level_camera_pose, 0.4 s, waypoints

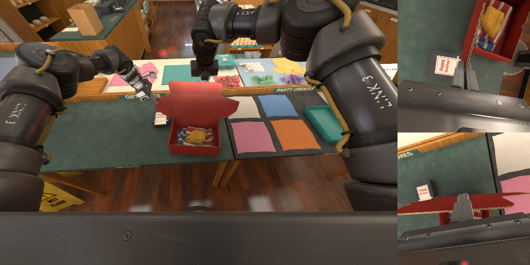R 20 378 574, -3 90 43, 100 0 7, 0. L -238 509 575, 42 91 3, 6 0 -100, 3. Base. Head 0 54. Camera 1563, 0 81 58, 100 0 0
R505594394497590543600500507000 L441627394542591503506500400003 B500500500 E500500

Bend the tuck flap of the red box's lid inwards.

R506600387498592538600500507000 L440627394542591503507500400003
